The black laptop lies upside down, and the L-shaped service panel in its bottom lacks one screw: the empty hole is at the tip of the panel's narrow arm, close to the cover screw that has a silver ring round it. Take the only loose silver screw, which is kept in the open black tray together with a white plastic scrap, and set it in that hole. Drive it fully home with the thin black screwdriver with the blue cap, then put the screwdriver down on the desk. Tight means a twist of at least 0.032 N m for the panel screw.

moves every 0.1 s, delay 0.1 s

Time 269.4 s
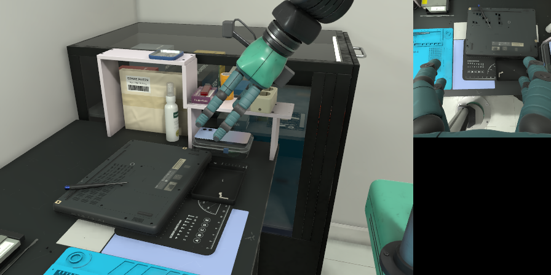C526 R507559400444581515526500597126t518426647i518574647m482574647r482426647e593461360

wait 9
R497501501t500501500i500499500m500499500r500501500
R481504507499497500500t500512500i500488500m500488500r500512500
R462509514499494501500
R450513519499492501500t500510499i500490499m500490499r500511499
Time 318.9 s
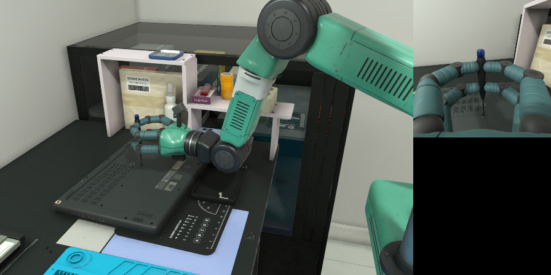C526 R456591448412500548548500588005t519489630i518510630m482510630r482489629e535522400

R500502499500521500500
R500502499500521500500
R500502499500521500500
R499502499500521500500
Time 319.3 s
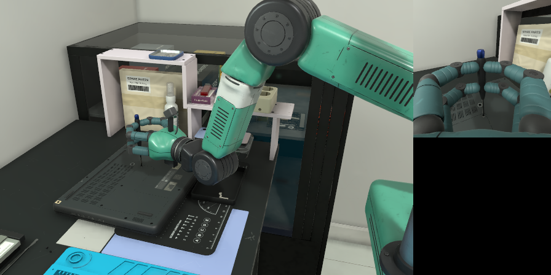C526 R457591448426500567567500574005t519489630i518510630m482510630r482489629e530522392

R499502499500521499500
R499502499499520499500
R499502499499520500500
R500502499500520500500
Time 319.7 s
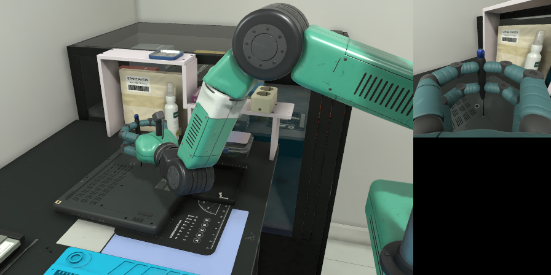C526 R457591448449500586586500551005t519489630i518510630m482510630r482489629e523526381

R500502499500521500500
R499502499500521500500m501480484r501520486
R499502499500521500500
R499502499500520500500
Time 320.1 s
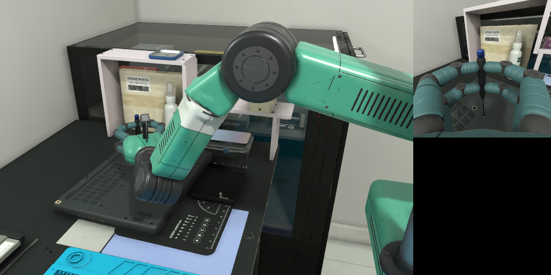C526 R457591448474499597597500526005t519489630i518510630m482510630r482489629e519534374

R499502500500520500500
R499502500499519500500
R499502500499518500500
R499502500500516500500
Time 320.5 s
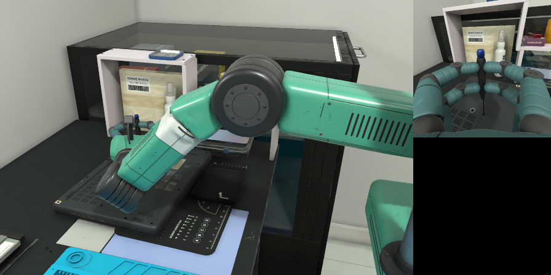C526 R458591448500500600600500500005t519489630i518510630m482510630r482489630e516547372

R500502500500512500500
hold
hold
hold
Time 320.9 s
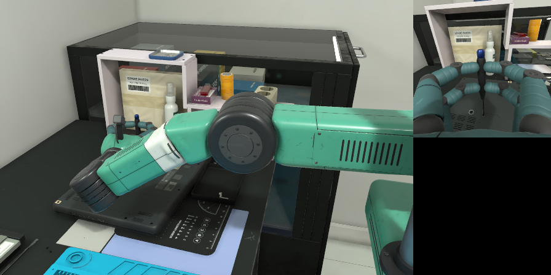C526 R458591448513500599599501487005t519489630i518510630m482510630r482489629e515557371

hold
R500499501
R500497501
R500495501500494499500
R500494501500487500500
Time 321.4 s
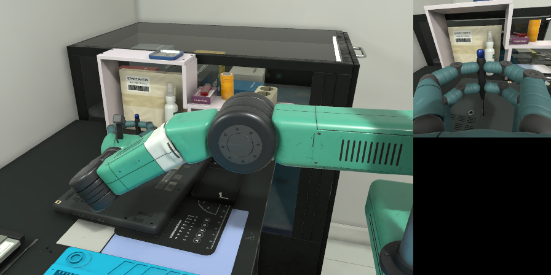C526 R458591449511500599599500489005t519489630i518510630m482510630r482489629e515554371

R501494501500481500500
R501497500500477500500t500509496i501480485
R502498500500473500500
R502498501500471500500
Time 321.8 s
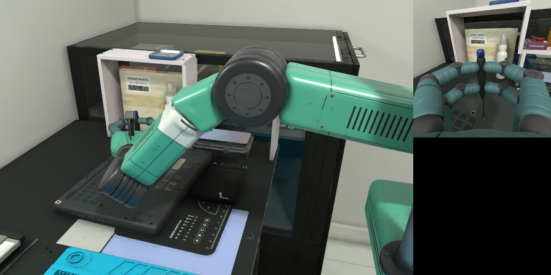C526 R457589449481499598598500519005t519489630i518510630m482510630r482489630e519534374

R502498501499469500500
R502499501499468499500
R502499500500467499500
R501500501500466500500
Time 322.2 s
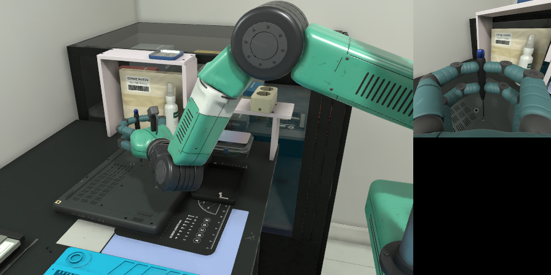C526 R457588448443500582582500557005t519489630i518510630m482510630r482489630e526522384

R500500501500466500500
R501500501500466500500
R501500501500467500500
R501500502500466500500
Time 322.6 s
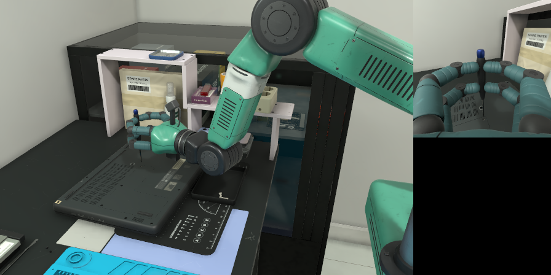C526 R456588447413501549549500587005t519489630i518510630m482510630r482489630e536519400

R500499502500466501500
R500500502501466501500
R500501502501470500500
R501500503501476500500
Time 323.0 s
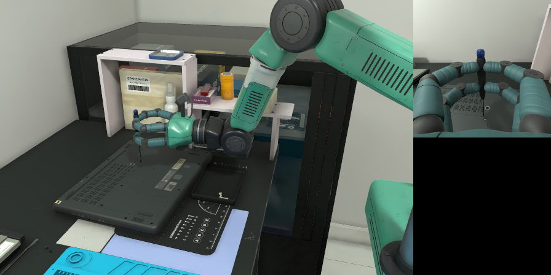C526 R456588447400500509509501600005t519489630i518510630m482510630r482489630e546523414

R501500502501484500500
hold
R499500500500497500500
hold
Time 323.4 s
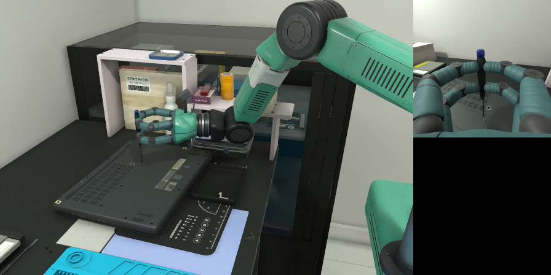C526 R456588447400500494494500600005t519489630i518510630m482510630r482489630e548526418

hold
R500504500
R499507500
R499508500
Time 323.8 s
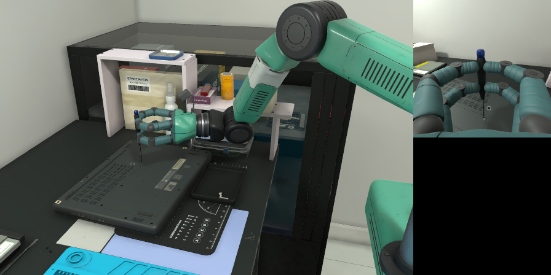C526 R456590447400500494494500600005t519489630i518510630m482510630r482489630e548528418

R499506500
R500505500
R500504500500501500500
R501503500500505500500
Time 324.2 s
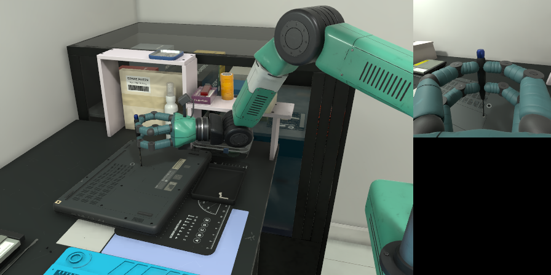C526 R456591447400500494494500600005t519489630i518510630m482510630r482489630e548529419

R501502499500510500500i501480485m501480484r501520487
R500502499500514500500
R500502499500517500500
R500502499500519500500
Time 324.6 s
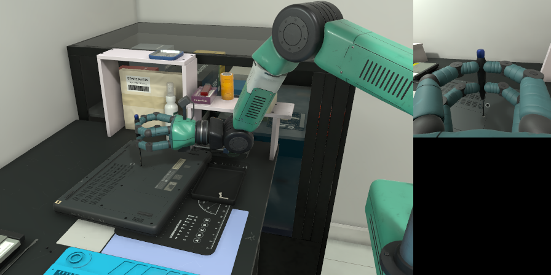C526 R456591447401499511511500599005t519489630i518510630m482510630r482489630e545526414

R500502499500521499500
R500502499500521499500
R500502499500521499500
R500502499500521500500
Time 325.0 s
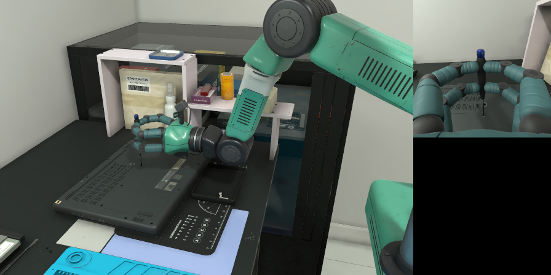C526 R456591448407500536536500593005t519489630i518510630m482510630r482489630e539522406

R499502499500521500500
R499502498500521500500
R499502498500521499500
R500502499500521499500
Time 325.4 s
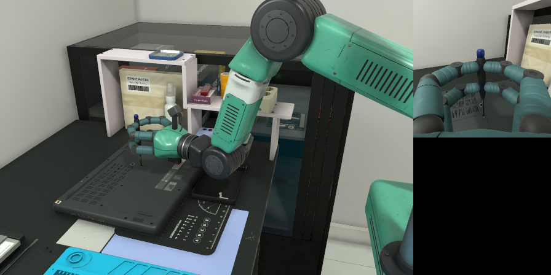C526 R456591448420500560560500580005t519489630i518510630m482510630r482489630e532522396

R500502499500521500500
R500502499500521500500
R499502499500521500500
R499502499500521500500
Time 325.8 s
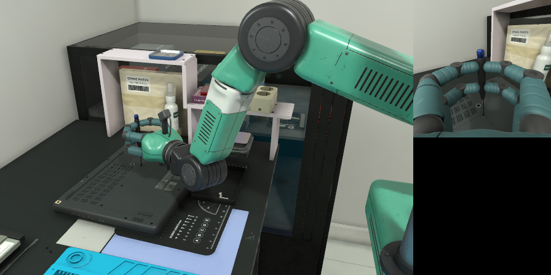C526 R457591448439499579579500561005t519489630i518510630m482510630r482489630e526524386

R499502499499521500500
R499502499499521500500
R499502499500520500500i501480484m501479483r501520487
R500502499500520500500
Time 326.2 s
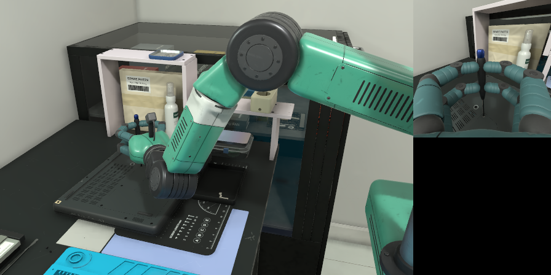C526 R457591448462500592592500538005t519489630i518510630m482510630r482489630e521529378

R500502500500520500500
R499502500500520500500
R499502500500520500500
R499502500500520500500
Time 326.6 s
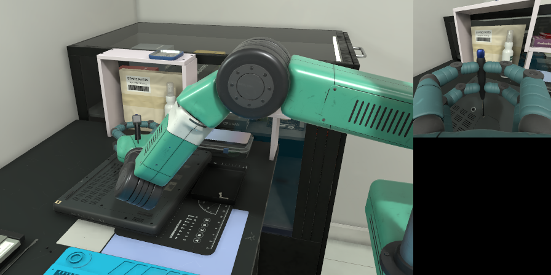C526 R457592449484499599599500516005t519489630i518510630m482510630r482489630e518536374

R499502500499519500500
R499502500499517500500
R499502500500514500500
R500502500500509499500
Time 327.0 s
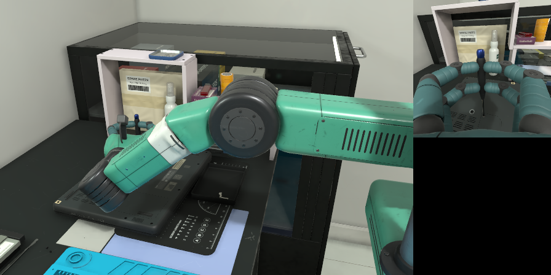C526 R458591449510500600600501490005t519489630i518510630m482510630r482489630e515554371

hold
hold
hold
R500499500
R500497501500499500500
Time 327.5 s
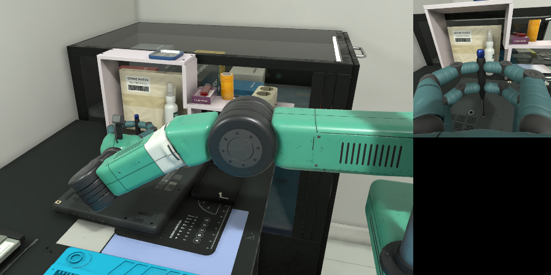C526 R458591449513500599599500487005t519489630i518510630m482510630r482489630e515558371

R500495501500494500500
R501493501501487500500
R501494500500481500500t499510495i501481485m501480484r501520487
R501497500500477500500i501481485m501480484r501520486
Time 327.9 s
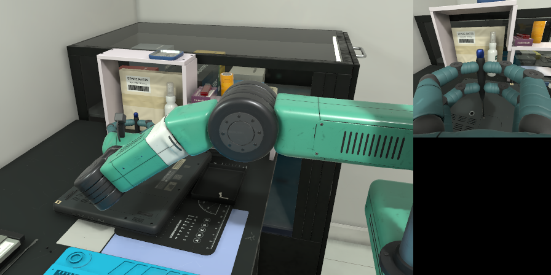C526 R458590449502499600600500498005t519489630i518509630m482510629r482488630e516544372

R501498500500473500500t500510494i501481485m501480484r501520486
R503499501499470500500i501481485m501480484r501520486
R502498501499468500500i501481485m501480484r501520486
R502499501499468500500i501481485m501480484r501520486
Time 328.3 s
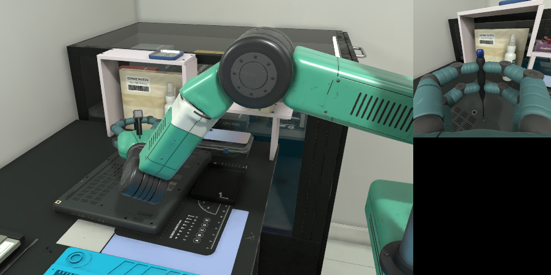C526 R457589449466500594594500534005t518489630i518509630m482510629r482489630e522526378

R501499500500467500500i501481485m501480484r501520486
R501500500500467500500i501481485m501480484r501520486
R501500501500467500500i501481485m501480484r501521486
R501500501500467500500
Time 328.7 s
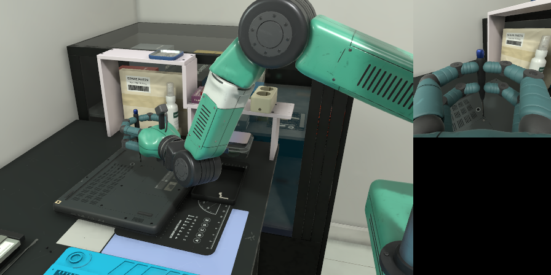C526 R456588448430500571571501570005t518489630i518509630m482510629r482489630e531519391

R500500501500466500500
R500500501501466500500i501481485m501480485r501521486
R500500502501466500500
R501500502501467500500
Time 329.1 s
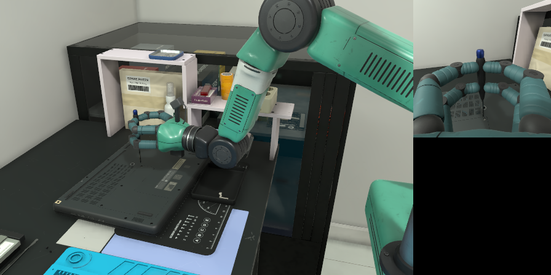C526 R456588447406500535535501594005t518489630i518509630m482510629r482489630e541520407

R501500503501469500500
R501500503501476500500
R500500502500483500500
hold
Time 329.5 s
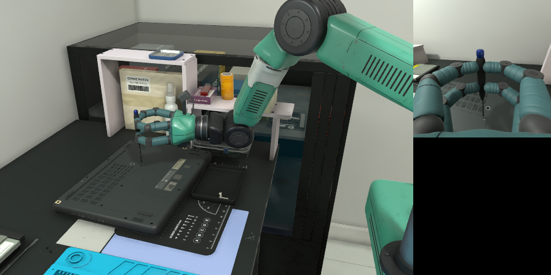C526 R456588447400500499499500600005t518489630i518509630m482510629r482489630e548526417

hold
hold
R499504500
R500507501
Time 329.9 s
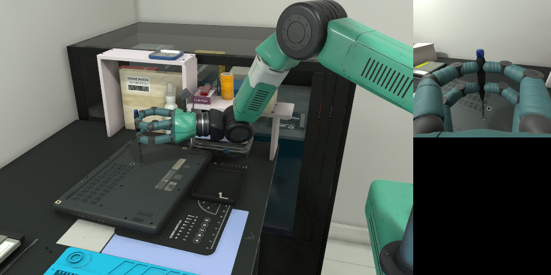C526 R456588447400500494494501600005t518489630i518509630m482510629r482489630e548527418

R500508501
R500506500
R500505500i501481486m501480485r501521486
R500504500
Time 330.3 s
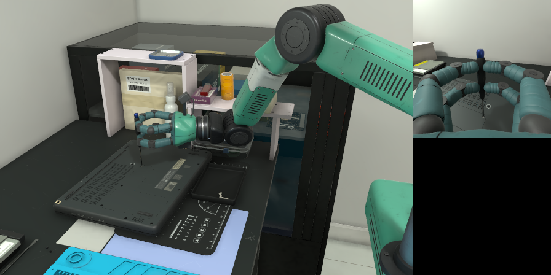C526 R456591447400500494494501600005t518489630i518509630m482510629r482489630e548529419

R500503500501505500500
R501502499500510500500
R500502498500515500500
R500502499500517500500
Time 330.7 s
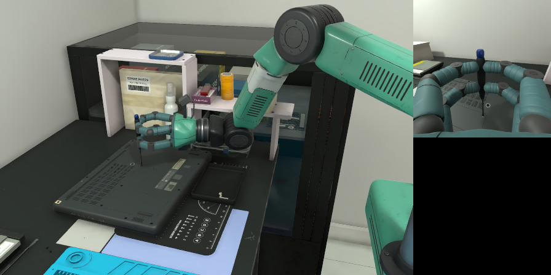C526 R456591447400500502502500600005t518489630i518510630m482510629r482489630e546527416

R500502499500519500500i501481486m501481486r501521486
R500502499500520499500
R500502499500521499500
R500502499500521499500
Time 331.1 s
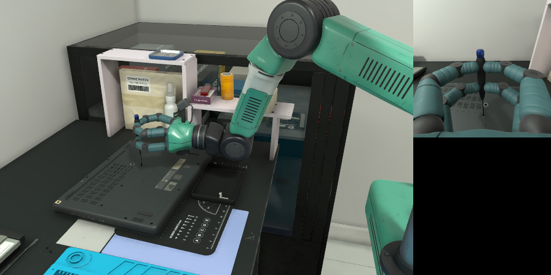C526 R456591447404500526526500596005t518489630i518510630m482510629r482489630e541523408

R500502499500521500500
R500502499500521500500
R500502499500521500500
R499502498500521500500
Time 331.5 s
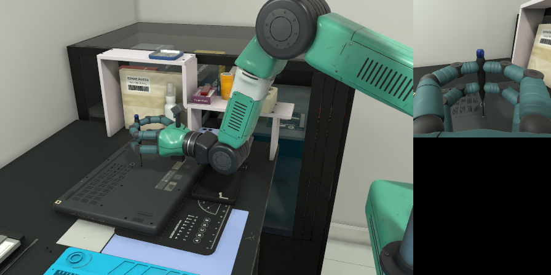C526 R456591448414500551551500586005t518489630i518510630m482510629r482489630e534522398

R499502498500521499500
R499502498500521499500
R500502499500521500500
R500502499500521500500
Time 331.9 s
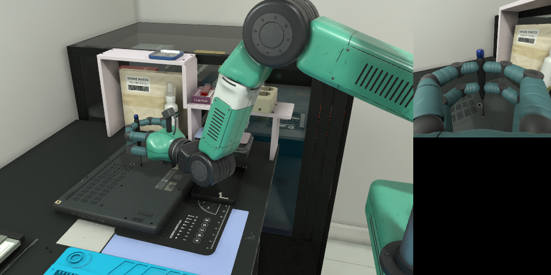C526 R456592448431500572572500569005t518489630i518510630m482510629r482489630e527523388

R500502499500521500500
R499502499499521500500
R499502499499520500500t500510493i501481486m501481486r501521485
R499502499500520500500
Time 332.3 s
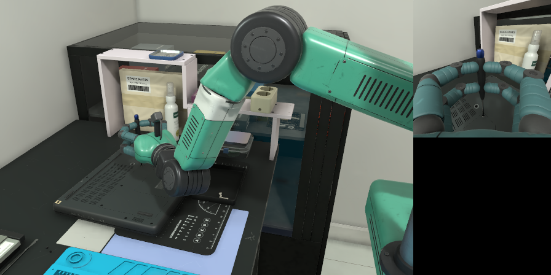C526 R457592448453500588588500547005t518489630i518510630m482510629r482489630e522527379

R499502499500521500500
R499502499500521500500
R499502499500520500500
R500502500500520500500
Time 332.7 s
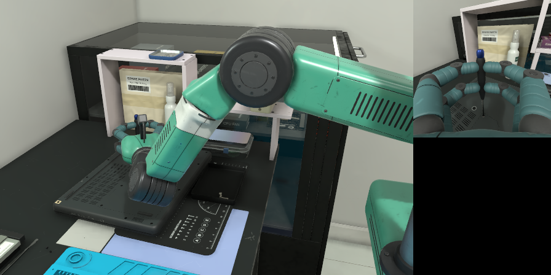C526 R457591448478499597597500522005t518489630i518510630m482510629r482489630e518536374

R499502500500520500500
R499502500499519500500
R499502500499517499500
R500502500500514499500
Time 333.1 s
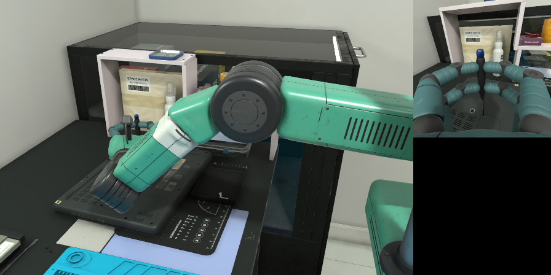C526 R458592449503500600600501497005t518489630i518510630m482510629r482489630e516550372

R500502500500509500500
hold
hold
hold
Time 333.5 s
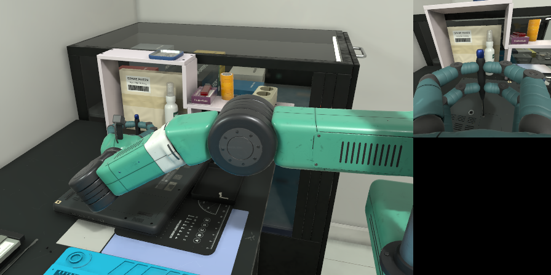C526 R458591449513500599599501487005t518489630i518510630m482510629r482489630e515557371

R500499500
R500496500500499499500i501481487m501481487r501521486
R500494501500493500500
R500494501501487500500t500511493i501481487m501481487r501521486
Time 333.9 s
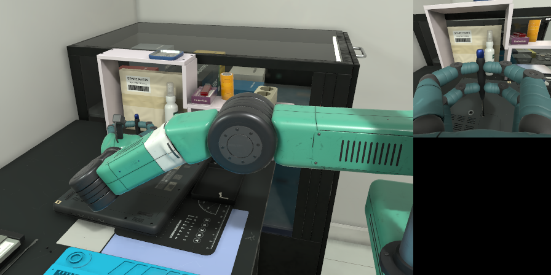C526 R458591449510500599599500490005t518489630i518510630m482510629r482489630e515553371

R502495501500481500500i501481487m501481486r501521485
R501498500500477500500
R502497500499474500500
R502499501500470500500
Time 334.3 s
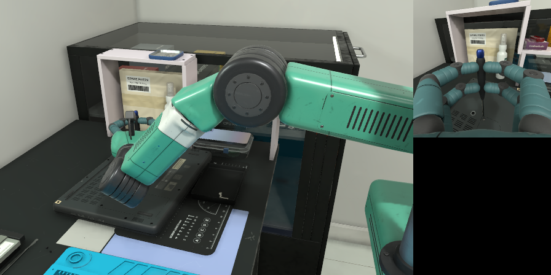C526 R457589449481499598598500519005t518489630i518510630m482510629r482489630e519534374

R502498501500468500500
R502499501499468499500
R501499500499468499500
R501500501500467500500
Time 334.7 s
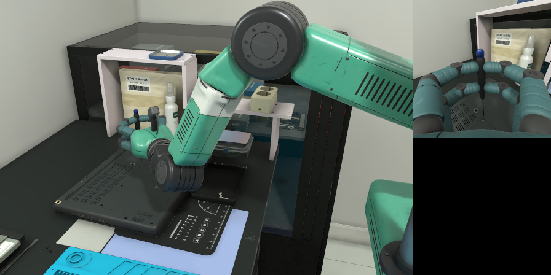C526 R457588448443500582582500557005t518489630i518510630m482510629r482489630e526522384

R501501501500466500500
R501500501500466500500
R500499501500466500500i501482487m501481487r501521485
R500499502500467501500
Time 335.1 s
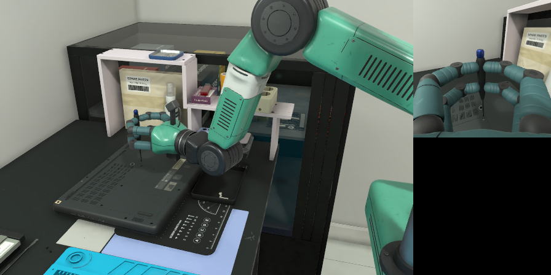C526 R456588448413501549549501587005t518489630i518510630m482510629r482489630e536519400

R500500502501467501500
R500500502501466500500
R501500503501469500500
R501500503501475500500
